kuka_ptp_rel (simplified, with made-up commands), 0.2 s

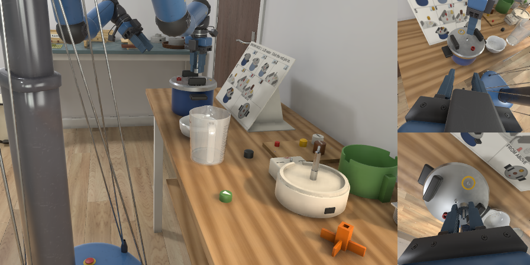R joints -30 31 69 0 -99 -162, 546 52 182, 0 0 -100, 21 -98 0, 25. L joints 33 6 102 51 -109 -84, 469 272 237, 28 -69 -67, -93 -37 -1, 42. Torso joints 839. Base. Camera -483 -931 488, 68 63 -37, 69 -72 5

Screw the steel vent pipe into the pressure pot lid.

R: PTP_REL {A1 -1.57, A2 2.44, A3 -5.49, A4 -0.21, A5 2.71, A6 -0.72}
R: GRIP(0.0)
L: PTP_REL {A1 -0.07, A2 -0.01, A3 0.02, A4 -0.03, A5 0.04, A6 0.05}
